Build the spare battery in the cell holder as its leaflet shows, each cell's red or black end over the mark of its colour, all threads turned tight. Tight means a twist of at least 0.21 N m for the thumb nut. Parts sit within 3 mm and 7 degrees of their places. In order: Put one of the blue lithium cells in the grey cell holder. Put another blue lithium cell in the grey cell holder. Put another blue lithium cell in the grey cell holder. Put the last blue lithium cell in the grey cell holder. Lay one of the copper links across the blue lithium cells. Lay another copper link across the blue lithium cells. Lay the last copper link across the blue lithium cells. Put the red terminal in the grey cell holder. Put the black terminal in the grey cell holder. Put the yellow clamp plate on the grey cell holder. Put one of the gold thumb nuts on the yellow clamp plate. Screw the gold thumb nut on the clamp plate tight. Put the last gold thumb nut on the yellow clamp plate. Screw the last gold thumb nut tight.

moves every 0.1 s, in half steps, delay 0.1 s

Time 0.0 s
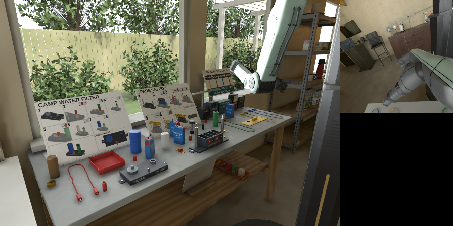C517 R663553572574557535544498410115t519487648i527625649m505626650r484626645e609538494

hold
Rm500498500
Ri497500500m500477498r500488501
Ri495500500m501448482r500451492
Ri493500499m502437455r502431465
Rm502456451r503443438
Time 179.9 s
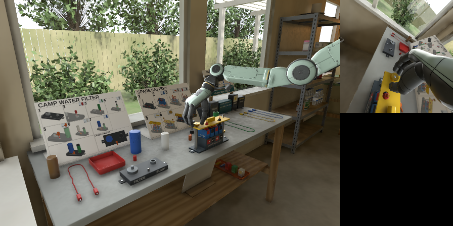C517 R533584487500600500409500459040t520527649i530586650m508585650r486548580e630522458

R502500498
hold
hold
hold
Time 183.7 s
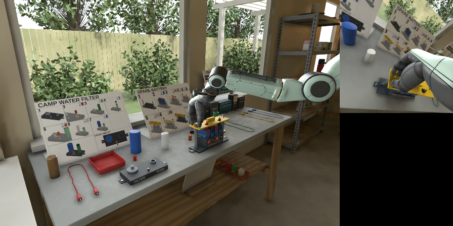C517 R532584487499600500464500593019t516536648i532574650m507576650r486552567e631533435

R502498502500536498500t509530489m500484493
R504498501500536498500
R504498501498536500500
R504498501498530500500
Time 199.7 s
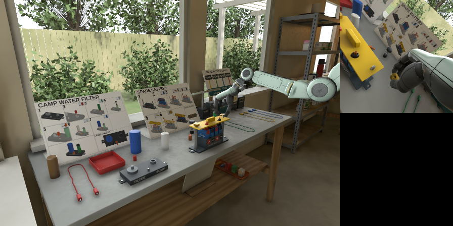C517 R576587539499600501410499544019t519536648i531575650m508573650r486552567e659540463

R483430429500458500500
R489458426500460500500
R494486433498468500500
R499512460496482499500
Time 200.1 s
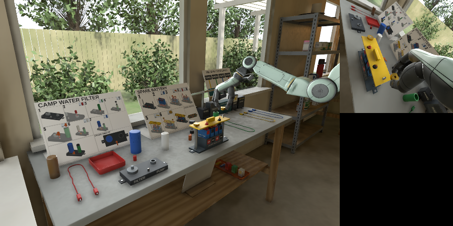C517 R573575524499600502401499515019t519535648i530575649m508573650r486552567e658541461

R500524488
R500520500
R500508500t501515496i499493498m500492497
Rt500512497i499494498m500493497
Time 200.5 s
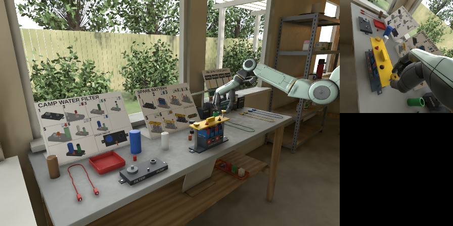C517 R573579521499600500401499510019t519535648i531575649m508573650r486552567e659542459

hold
hold
R500500500
hold
hold
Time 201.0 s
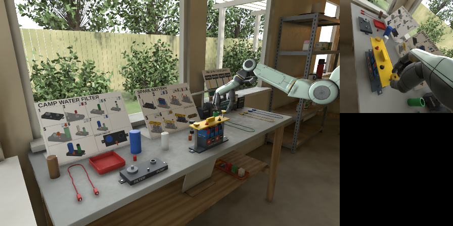C517 R573579520499600500401499510020t519535648i531575649m508573650r486552567e659542459

R500504500502498498500
R500508500
R500506500
R500506500
R500506500
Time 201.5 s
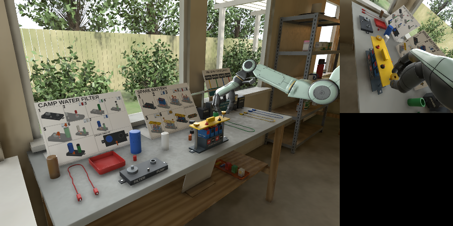C517 R573580521500600501400500509020t519535648i531575649m508573650r486552567e659542459

R500508498
R500508498
R500510500
R500508500
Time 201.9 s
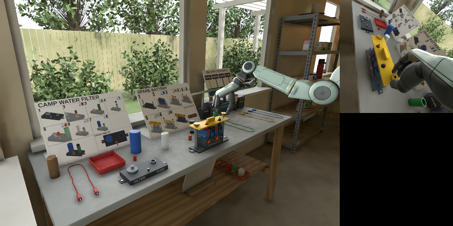C517 R573582520500600501400500509020t519535648i531575649m508573650r486552567e659542459

R500506500
R500504500
R500504500502502500500
R500502500502514500500
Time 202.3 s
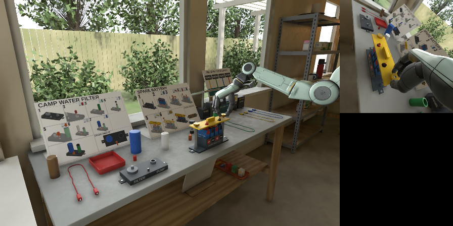C517 R573583520500600501400500510020t519535648i531575649m508573650r486552567e659543458

R500502500500528500500t501514496
R500502500500534500500t502516495i499493498m500492497
R500502500500532500500t502518495i499492498m500491497
R500500500500518500500t502519494m500491496
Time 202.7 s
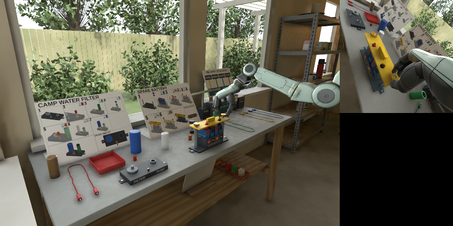C517 R573583520500600502404499527020t519535648i531575649m508573650r486552567e660545455

hold
Rt502515496i498493498m499492497
Rt502512497i498494498m499493497
hold
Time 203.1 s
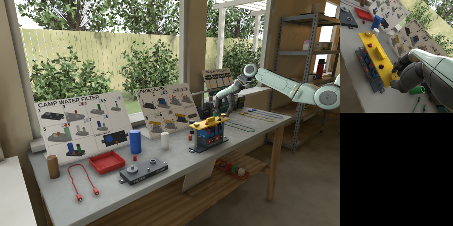C517 R573583520500600502406499535019t519535648i531575649m508573650r486552567e661546453

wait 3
R500502500
hold
hold
Rt501507498i500497499m500497499
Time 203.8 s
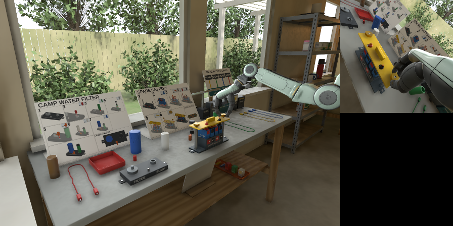C517 R573583520500600502406499534021t519534648i531575649m507573650r486552567e661546453

Rt500499500i500499500m500499500
Ri500501500m500501500
R500502500
Rt500499500i500501500m500501500
Ri500501500m500501500
Rt500495500i500505500m500506500r500500501
Rt500493500i500510500m500513500r500498505
Ri500508500r500499506
Rt500498500i500504500m501505500r500499506
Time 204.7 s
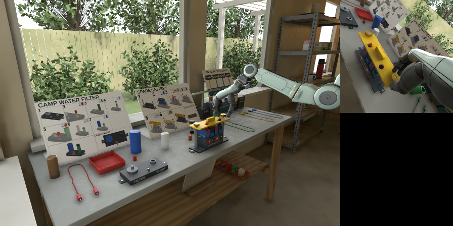C517 R573584520500600502406499534034t519528648i531582650m507581650r486551569e661546453

Rr500499506
Rr500498505
Rr500498504
hold
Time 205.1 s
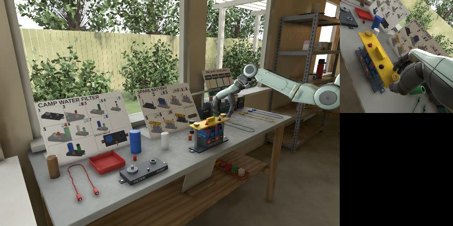C517 R573584520500600502406499534041t519526648i531586650m508586650r487549578e661546453

hold
hold
R486498496500500502500
R463496487499500506500
R453498490501500508500
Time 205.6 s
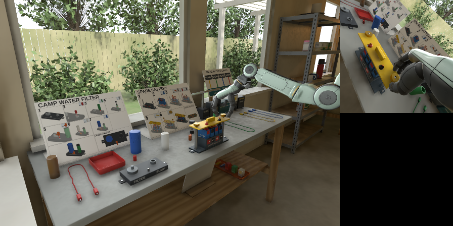C517 R571583520499600501406498535041t519526648i531586650m508586650r487548579e659545453

R453498502
R461500519t500508500
R477500539t498510499
R498500546t495509499
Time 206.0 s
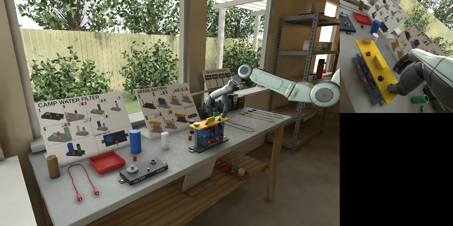C517 R562583520496600501406496535045t524521649i531586650m508586650r487548579e655543455

R523500541500500500500t492505499
R539502523t492499500
R544502502t494495501
R537504481t497492501
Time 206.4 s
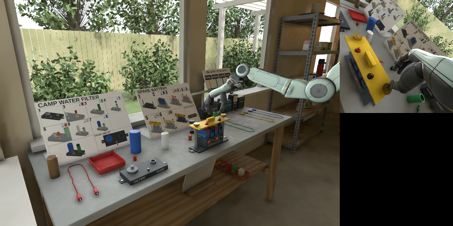C517 R566583528496600501406496535031t517535647i531586650m508586650r487548579e657542458

R523504465t501491501
R503504458t504491501
R481502461t507494501
R463500475t509499501
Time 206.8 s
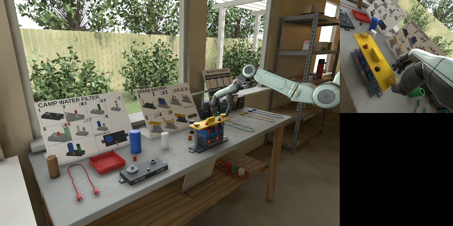C517 R570583522496600502406496535042t511524648i531586650m508586650r487548579e660545454

R454500496t509505501
R460500517t506510500
R479500538t501512499
R502498545t498510499
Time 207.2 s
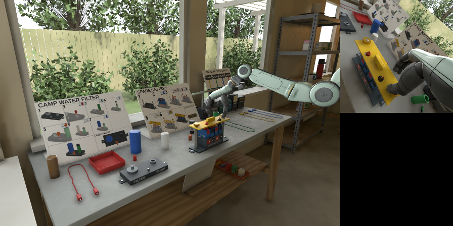C517 R561584521497600501406496535044t526522649i531586650m508586650r487548579e654541456

R523498541t494506499
R537502523t492500500
R544504502t492495501
R539504481t494490501
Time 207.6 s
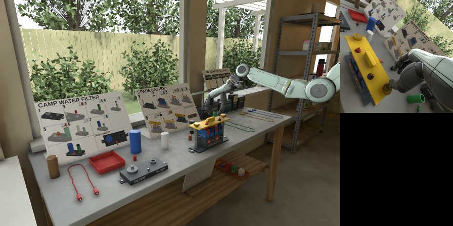C517 R565583527496600501406496535030t523537647i531586650m508586650r487548579e655540459

R525504463t498487502
R504504456t502487502
R481504459t507491502
R463502475t509497501
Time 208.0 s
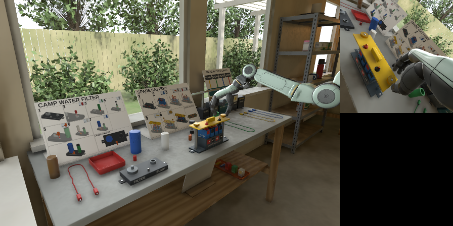C517 R570583522496600502406496535043t511524648i531586650m508586650r487548579e660545454

R454502496t509504500
R462500517t506509500
R481500538t502512499
R493500537t498512499
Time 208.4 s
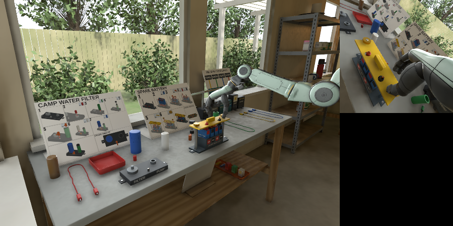C517 R562584521497600501406497535048t526519650i531586650m508586650r487548579e654541456

R501500524t493508499
Rt491503499
Rt492500500
Rt493497500
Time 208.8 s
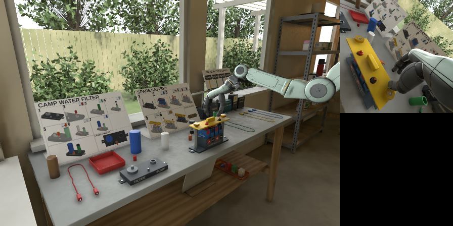C517 R561584525496600501406496535034t522532648i531586650m508586650r487548579e653540458

hold
Rt497494500
R507502505t499494501
R520502517t499493501
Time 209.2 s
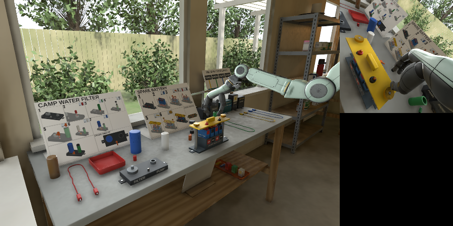C517 R561584525496600502406496535035t517531648i531586650m508586650r487548579e654540458

R532502516t500492501
R540502505t500491501
R536502488t501490501
R526502471t503492501
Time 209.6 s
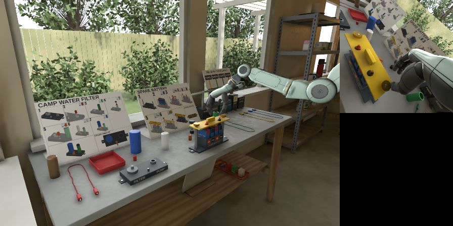C517 R567584528496600502406496535037t516529648i531586650m508586650r487548579e657541459

R511500463t504496501
R495500463t504499501
R497502475498500498500t503502501
R515502494497500494500t506505500
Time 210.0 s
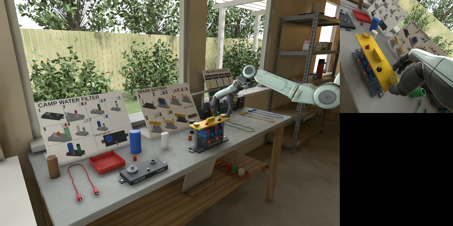C517 R570584521496600502406496535048t514518649i531586650m508586650r487548579e660546453

R520502503497500494500t509507500
R512500502t506506500
R502500500498502498500t504505500
hold
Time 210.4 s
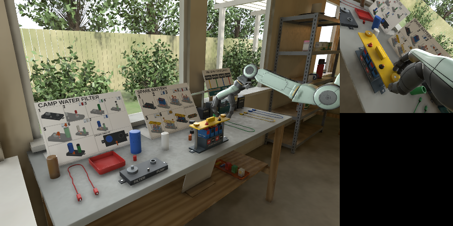C517 R573584521500600500406499535042t520525649i531586650m508586650r487548579e661546453

hold
R500498498t502504499
R501498496500494500500
R500498498500470500500t502504499
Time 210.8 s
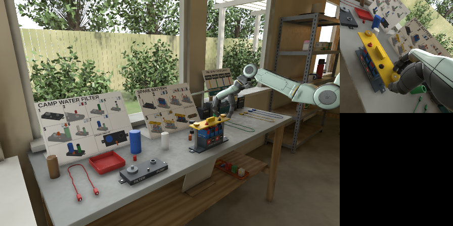C517 R573584520500600500406500534041t520526649i531586650m508586650r487548579e661546454

R498498500500446500500
R500498502500436500500t500502499
R502500502500432500500t498499500
R502500502498430500500t497497500
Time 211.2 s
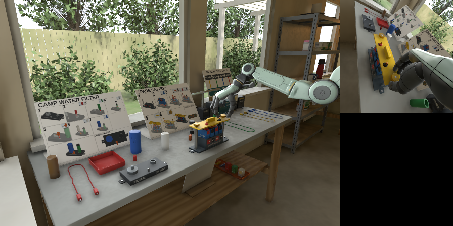C517 R573584520500600501400500501037t522529648i531586650m508586650r487548579e658541460

R500498500498432500500
R500498500498444500500
R500498500500456500500
R500498500500462500500
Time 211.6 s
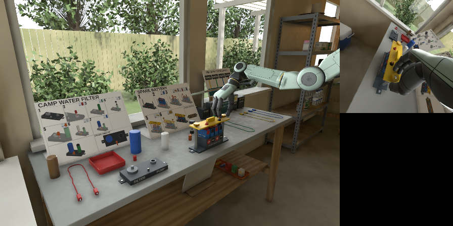C517 R573584520500600500412500453040t519527648i531586650m508586650r487548579e651529472

R500500500500464500500
R500500502500466498500
R500498500500470498500
R500498500500482500500
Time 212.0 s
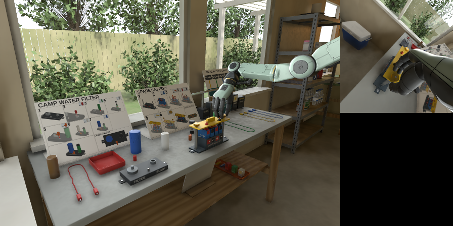C517 R573584520500600501429500429040t519527648i531586650m508586650r487548579e645517479

hold
hold
Rt500501500i500499500m500498500
Rt500504500i500496500m500495500
